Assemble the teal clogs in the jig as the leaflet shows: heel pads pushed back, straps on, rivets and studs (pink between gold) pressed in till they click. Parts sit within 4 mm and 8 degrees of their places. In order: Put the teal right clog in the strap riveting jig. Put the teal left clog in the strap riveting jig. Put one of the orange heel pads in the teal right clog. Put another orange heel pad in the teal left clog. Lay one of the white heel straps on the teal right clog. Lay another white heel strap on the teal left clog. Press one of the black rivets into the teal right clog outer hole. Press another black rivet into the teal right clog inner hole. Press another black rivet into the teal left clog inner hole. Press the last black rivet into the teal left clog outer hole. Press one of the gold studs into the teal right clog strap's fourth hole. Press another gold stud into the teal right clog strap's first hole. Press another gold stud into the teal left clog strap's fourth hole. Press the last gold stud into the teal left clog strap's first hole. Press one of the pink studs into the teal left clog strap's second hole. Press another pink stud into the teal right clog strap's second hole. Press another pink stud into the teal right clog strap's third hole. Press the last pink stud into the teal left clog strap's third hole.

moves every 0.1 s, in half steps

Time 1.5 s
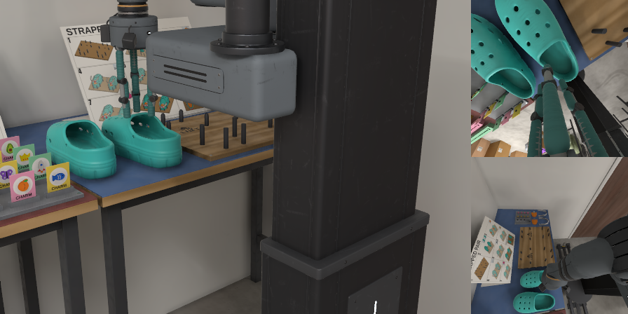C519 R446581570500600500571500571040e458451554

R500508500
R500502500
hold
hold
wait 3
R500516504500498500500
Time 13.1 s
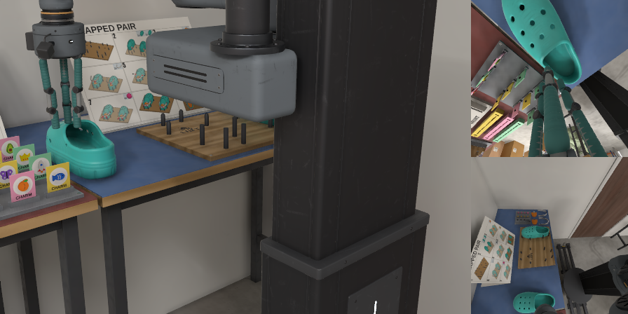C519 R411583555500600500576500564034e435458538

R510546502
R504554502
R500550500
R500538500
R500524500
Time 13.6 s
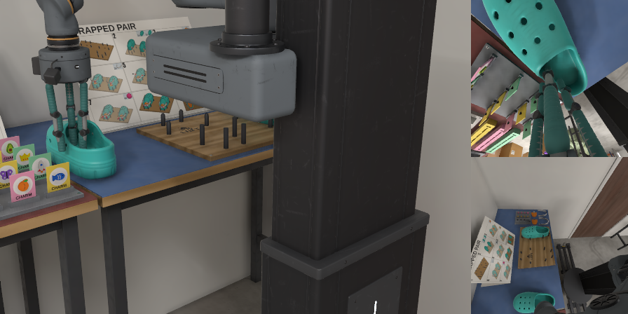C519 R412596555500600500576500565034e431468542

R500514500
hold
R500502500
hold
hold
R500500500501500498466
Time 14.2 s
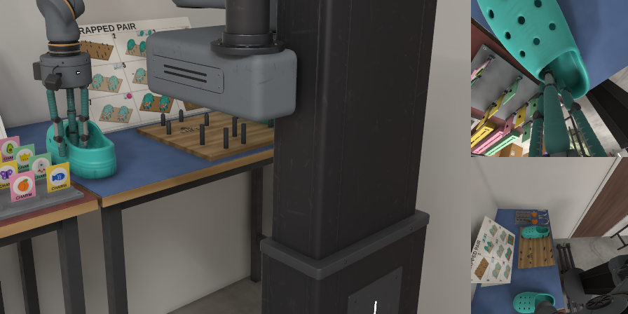C519 R412598555500600500576500565034e430469542

hold
R498500499500500500500
R500500500
hold
hold
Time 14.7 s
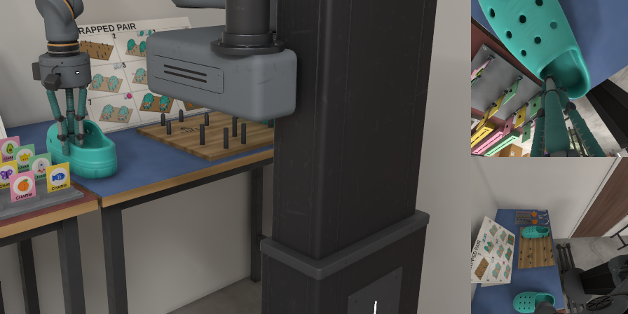C519 R412598555500600500576500565015e430469542

R500496500
R500480500
R500456500
R503426503
R514408508
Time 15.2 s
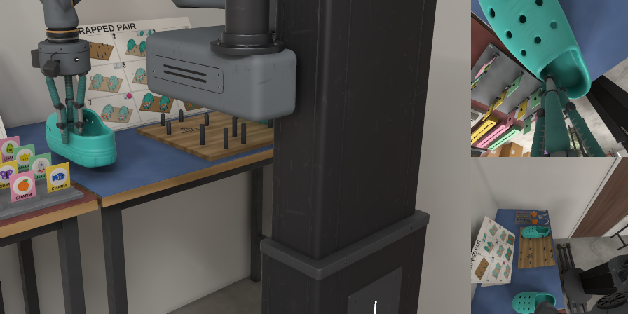C519 R412589556500600500576500565015e434462540

R542420528500498500500
R574448550
R593478567498498499500
R598494571499496497500
R599500569501496498500
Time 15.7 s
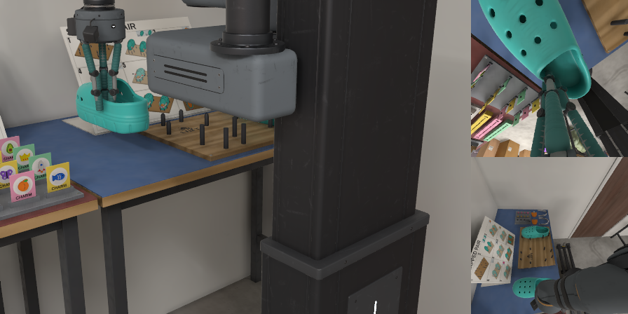C519 R431576569500600499574501567015e451452548

R600498567501496498500
R603498569501496498500
R601500570501496498500
R601500570500496500500
R599498569502496501500
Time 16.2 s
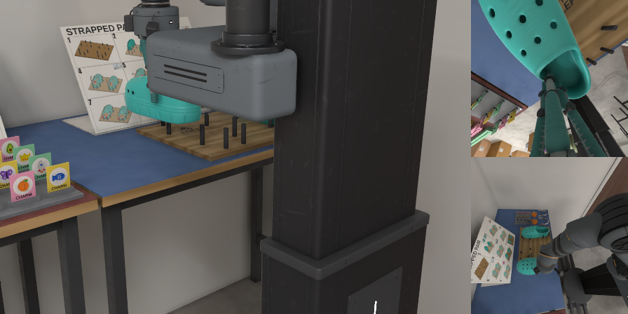C519 R459577587500600499571501570015e471452562

R595498568503496499500
R588500560
R565506547503498499500
R543512531
R522514516
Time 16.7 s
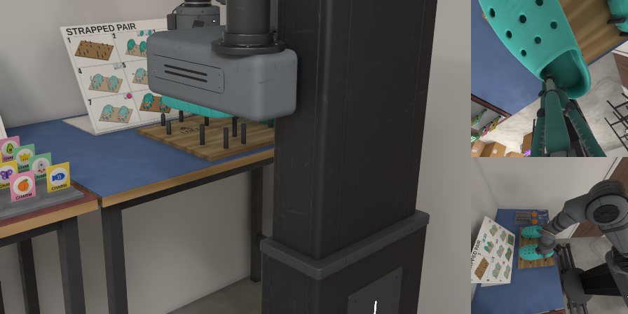C519 R479578602500600500570500572015e487455571

R507512505
R499506502
R498502499
hold
hold
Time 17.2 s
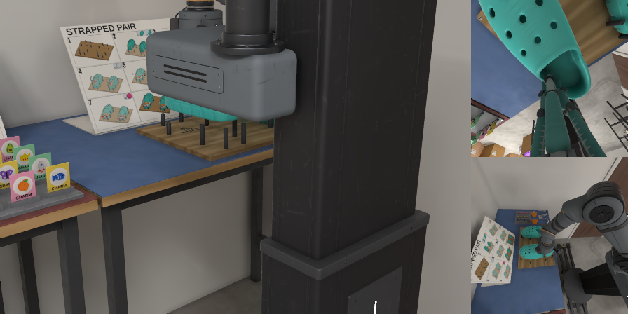C519 R480580602501600500570499572015e487456572

hold
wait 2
R498514499
R494532500503500499500
R496544500
R498546499
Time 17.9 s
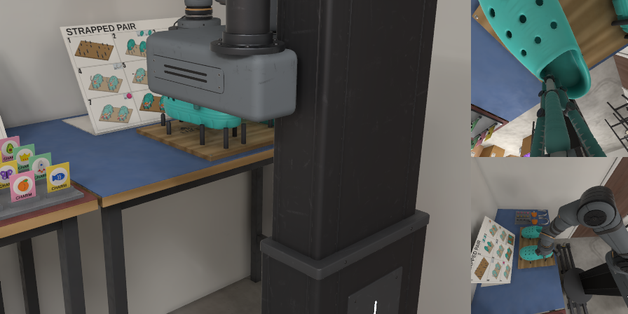C519 R479586602501600500570499572015e485460575

R502542501
R502536501
R500526500
R500516500
hold
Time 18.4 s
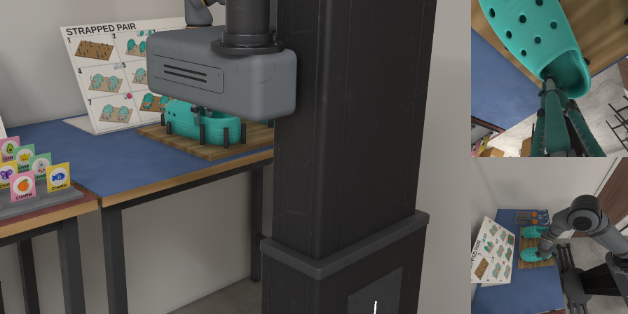C519 R479595602501600501570499572015e484467578

R500502500
hold
hold
R500500500
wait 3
R500500500500500500519
R500502500
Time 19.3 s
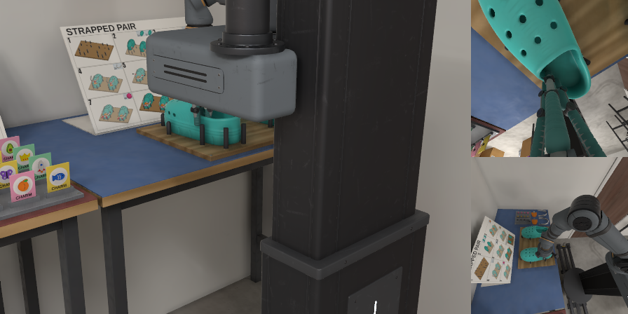C519 R479595602501600501570499572017e484467579

hold
hold
hold
hold
R500494500
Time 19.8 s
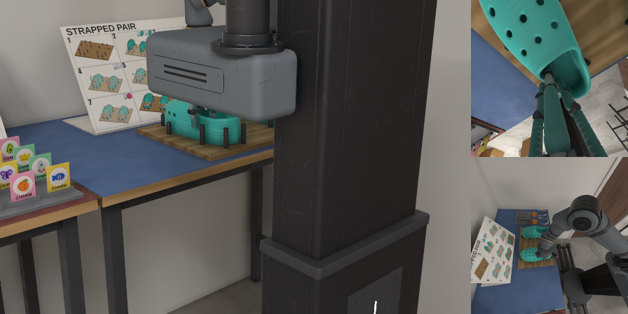C519 R479595602501600501570499572034e484467579

R500476500
R500454500
R501430498
R501422498
R500436500
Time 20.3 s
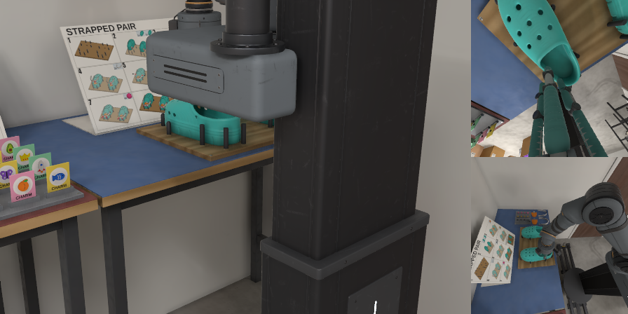C519 R479579602501600502570498572034e486456572

R500456500
R500474500
R500486500
hold
hold
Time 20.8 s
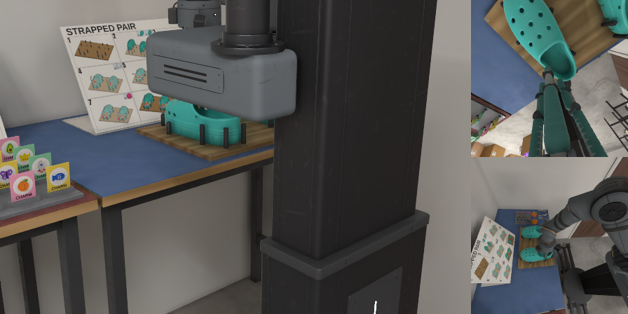C519 R479574602501600501570498572034e487452569

hold
B500499500
B500492500
B500482500
B500471500
B500462500
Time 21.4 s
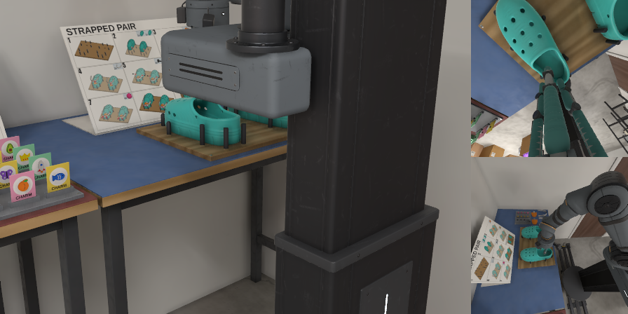C519 R486574608501600501570498572034e492452573

B500453500
B500446500
B500441500
B500435500
B500432500
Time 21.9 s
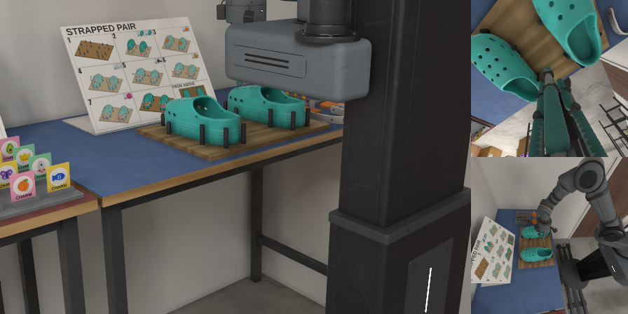C519 R509574629501600501570498572034e515452593

B500432500
B500433500
B500435500
B500439500
B500445500
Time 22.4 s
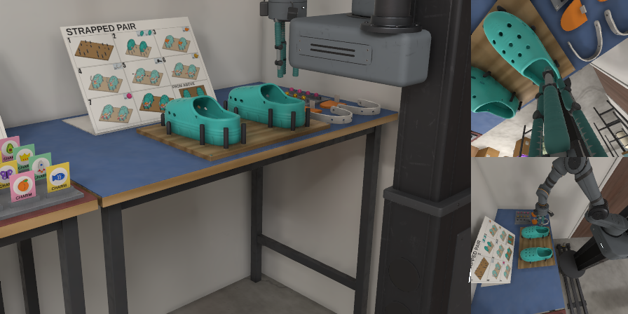C519 R536574652501600501570499572034e541452617

B500452500
B500460500
B500469500
B500479500
B500489500
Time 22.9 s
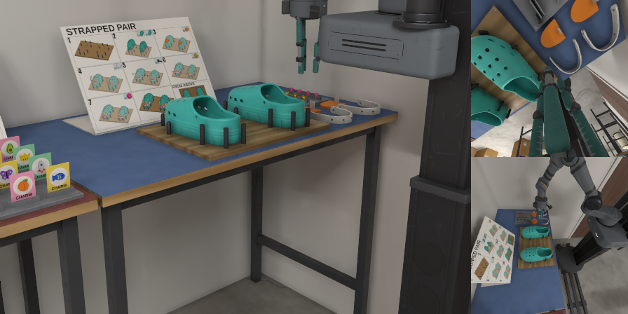C519 R549574664501600501570499572034e557452630

hold
hold
hold
hold
hold
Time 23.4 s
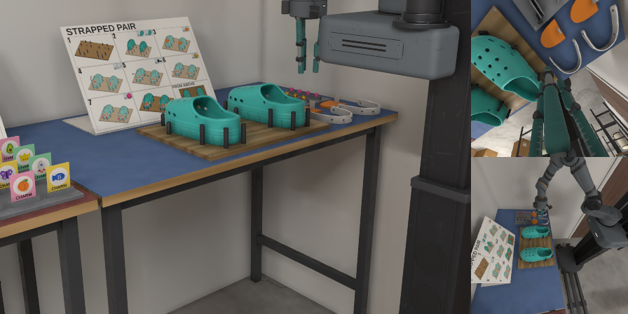C519 R549574664501600501570498572034e557452630

hold
hold
R504500512500514500482
R509500525500532500500
R511502537500552500500
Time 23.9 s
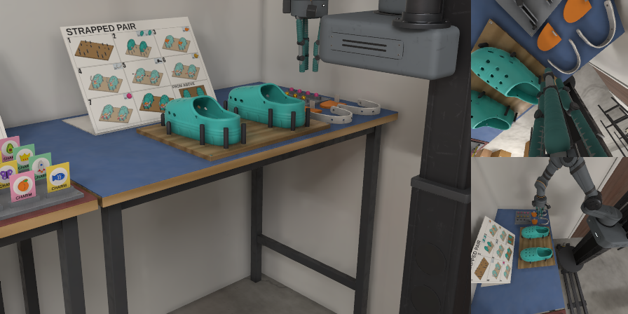C519 R550574667501600501580499560023e558453631

R511502541500568500500
R511500541502578501500
R512500540502580501500
R511502537502580501500
R511504537502580501500
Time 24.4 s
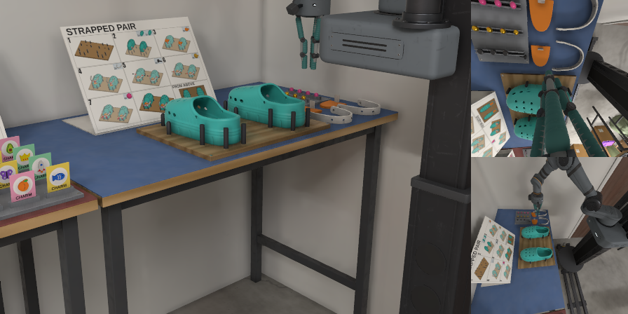C519 R554574678501600500600499490016e559459636

R511508537500580500500
R512512538500580500500
R512522540502580501500
R512534540502574501500
R511562535500550500500
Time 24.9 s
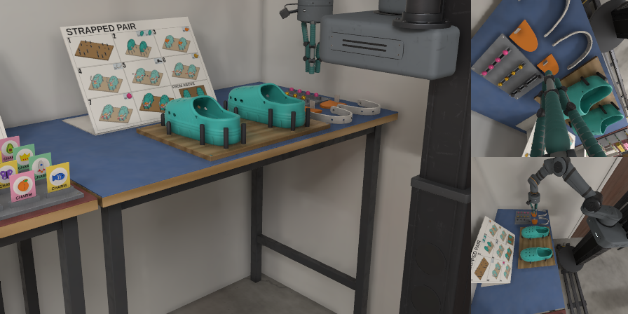C519 R557581688500600499569500427016e561469642

R508584527500520500500
R504580517
R501556507
R500534500
R498520499
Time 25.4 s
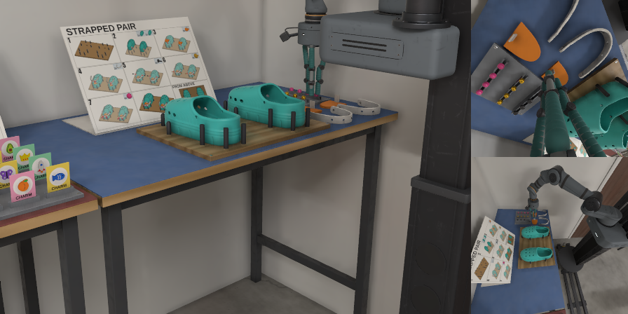C519 R558597691500600499565499424016e562484648

hold
hold
hold
hold
hold
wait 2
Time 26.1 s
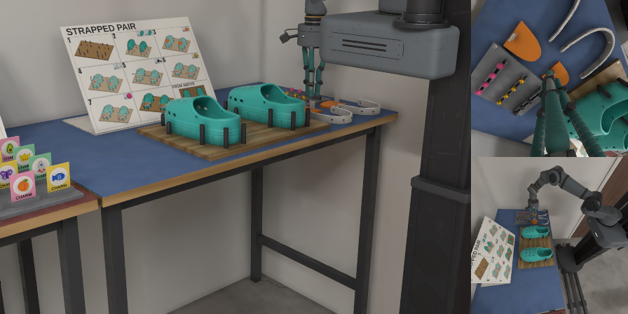C519 R557597691500600500566500425016e562484648

R499514497
R495530496503500499500
R495536496
R496532498
R500522500
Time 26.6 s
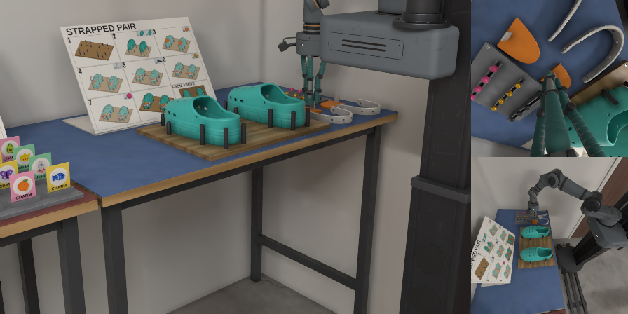C519 R557604690500600500566500425016e561489648

R502514501
R500506500
hold
hold
hold
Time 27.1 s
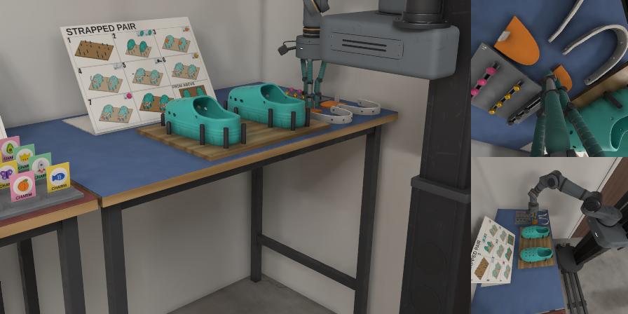C519 R557606690500600501566500425016e561490648

R500500500500500500484
hold
hold
hold
hold
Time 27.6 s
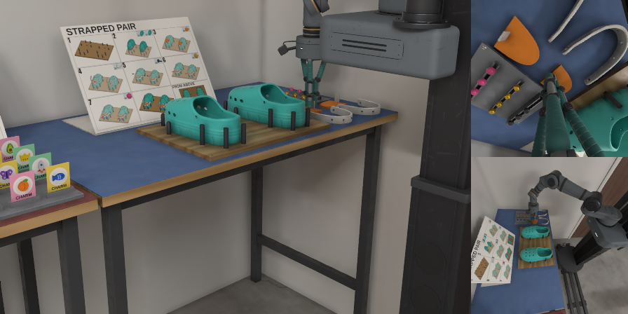C519 R557606690500600501566500425005e561490648

hold
R502498501
R500480500
R500458500
R500428500
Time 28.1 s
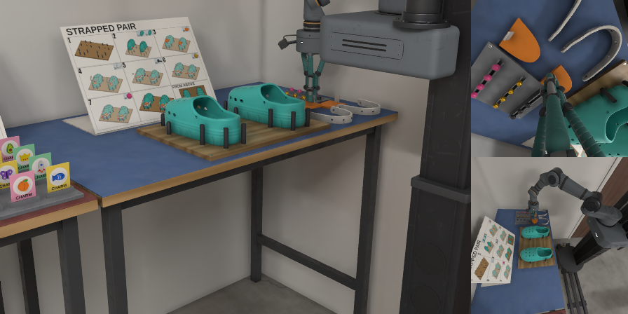C519 R557600690500600501566501425004e561486648

R498404499497498501500
R490392492497484501500
R481396479498466499500
R465426459498446499500
R452456443498428499500
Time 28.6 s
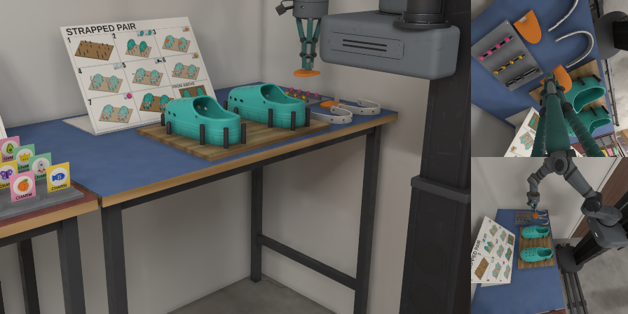C519 R551575685500600502585501448004e559466640

R446482437498420499500
R447494435498420499500
R450500434496422498500
R451500430498420499500
R450500423498420499500
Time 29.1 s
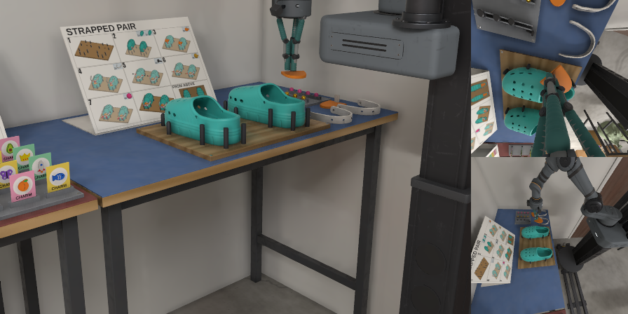C519 R537574666500600501598500521004e549456631

R449500418497422501500
R451504415497430501500
R458510420498442499500
R472524443498464499500
R486536472498486499500
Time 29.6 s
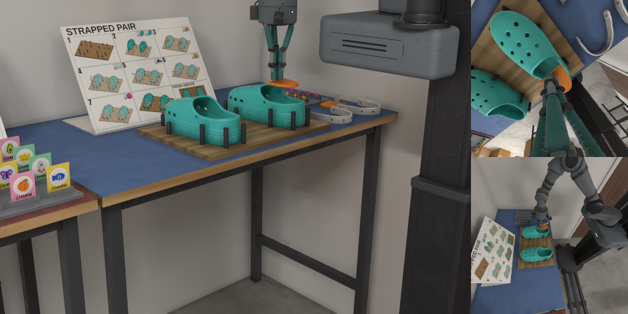C519 R527578647501600500575499566004e539451622

R495532491
R500520500
hold
hold
R500500500
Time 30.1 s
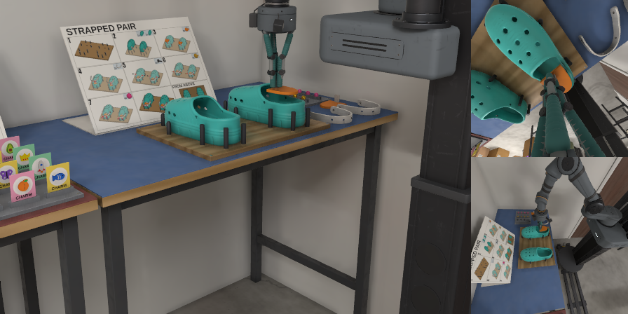C519 R526581647500600500575500566004e538455624

hold
hold
hold
hold
R500514500
R500528500
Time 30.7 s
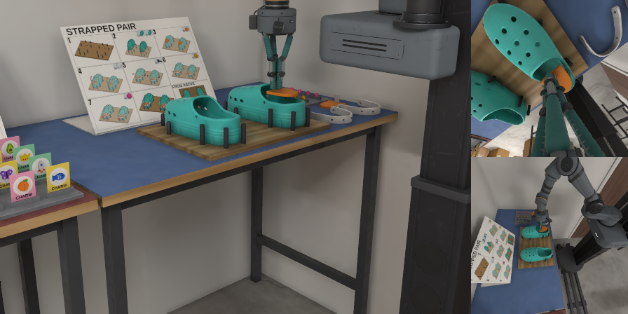C519 R526584647500600500575500566004e537455625

R500538500501502498500
R500542500
R500542500
R503540499
R504530495
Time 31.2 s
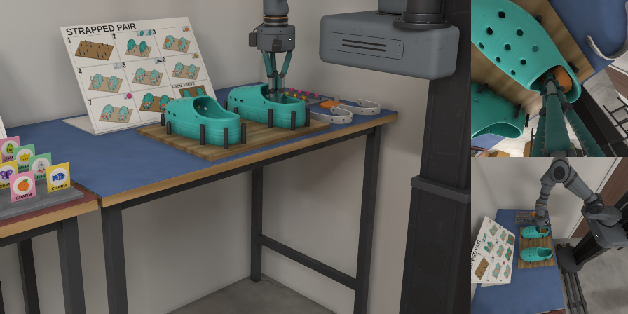C519 R527595647501600500576499565004e534464630

R508518492
R508506490
R509502489
hold
hold
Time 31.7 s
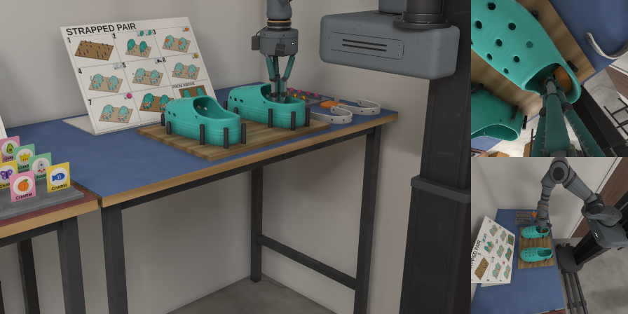C519 R528596645501600501576499565004e534465631

hold
R500500500500500500500
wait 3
R500500500500500500510
R501502498
hold
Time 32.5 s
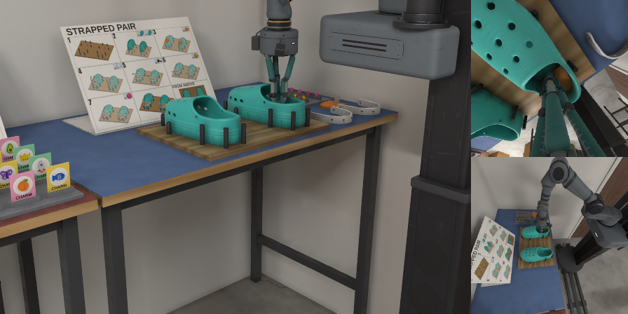C519 R528596645501600500576499565013e534465631

hold
R500492500
R500474500
R500446500
R501416503
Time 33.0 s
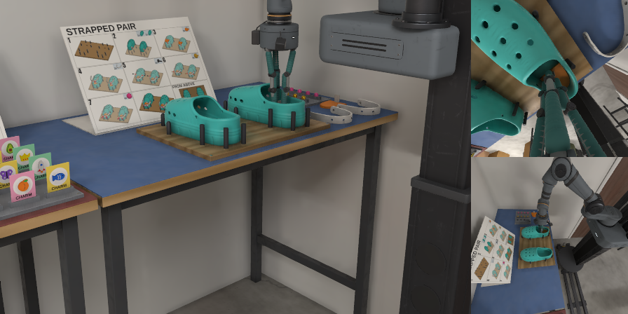C519 R528590645501600501576499565016e536460628

R513408516500508500500
R538430548502526501500
R561460577501546503500
R573484595501564507500
R574498598504576510500
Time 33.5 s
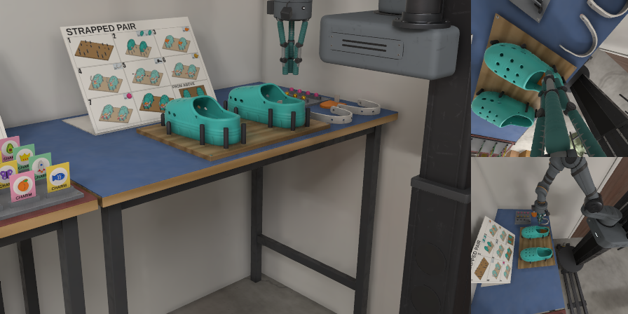C519 R539574659499600503592500539016e550451627

R572502593504580510500
R571500590504580510500
R570500592504580510500
R571500595504580512500
R573500595501578513500
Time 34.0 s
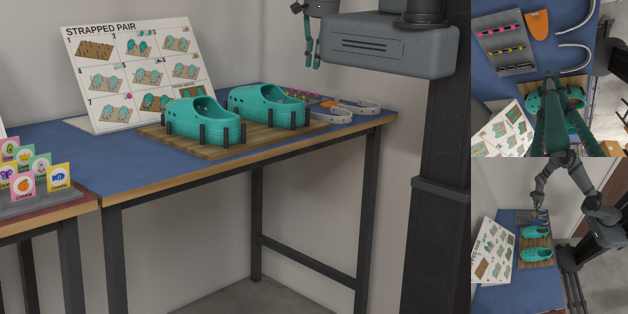C519 R558574684492599508593510465016e567459637

R575506596501572513500
R571520595502558512500
R561542582501540507500
R543574557503520503500
R523590533
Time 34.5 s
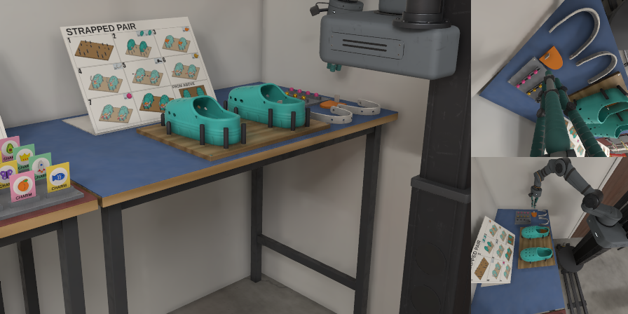C519 R576583706488599512566516426016e581479648

R507578514
R498552504
R496532498
R497518501
R499506502500500500500
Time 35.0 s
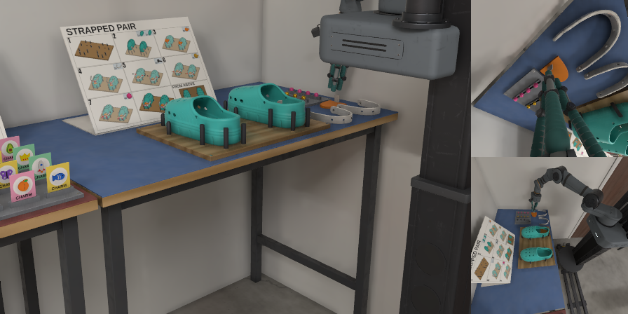C519 R577597708488598513566517427016e582489651

hold
hold
hold
hold
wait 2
R505514504
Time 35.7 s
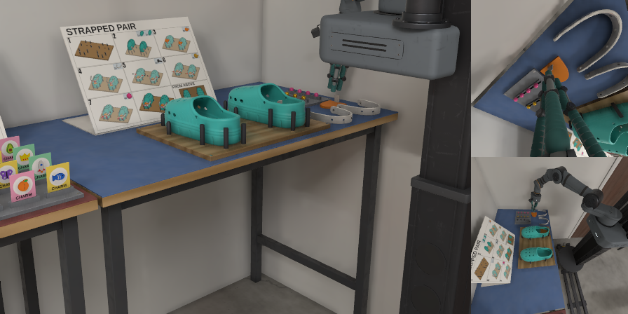C519 R577597708488599513566517427016e582490651

R510528508
R510534508502500501500
R506532507
R501524503
R498516499
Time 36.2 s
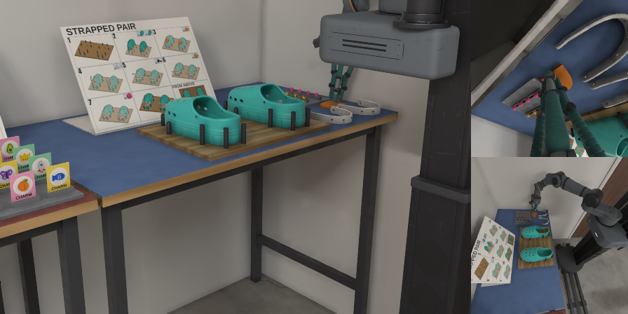C519 R579605709488598513566518427016e583498652

hold
R500502500
hold
hold
R500500500500500500484
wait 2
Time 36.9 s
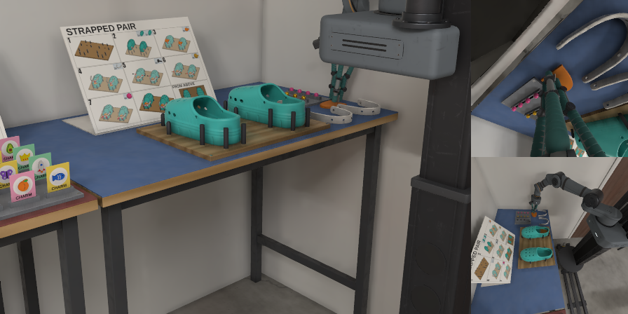C519 R579605709488598513566518427011e583498652

hold
hold
hold
R500490500
R500472500
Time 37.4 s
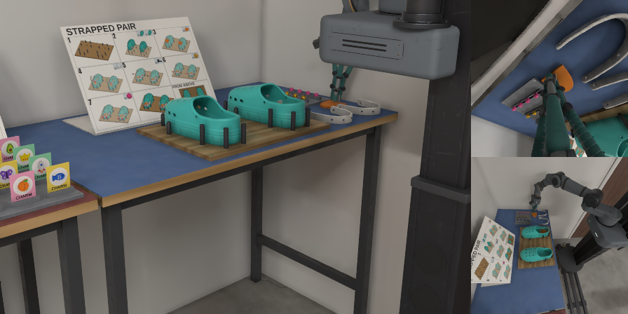C519 R579605709488598513566518427004e583498652

R500444500
R500416500
R495396496498496499500
R485390485498492499500
R465408464496486498500
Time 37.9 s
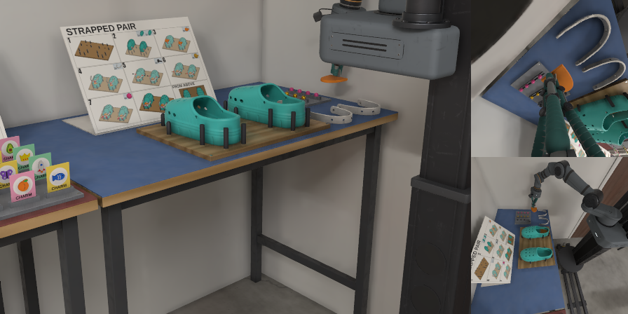C519 R577582709488598514568519429004e582478648

R439442438497478497500
R420474421497470497500
R414492415495464496500
R413498412495460496500
R411500411495458496500
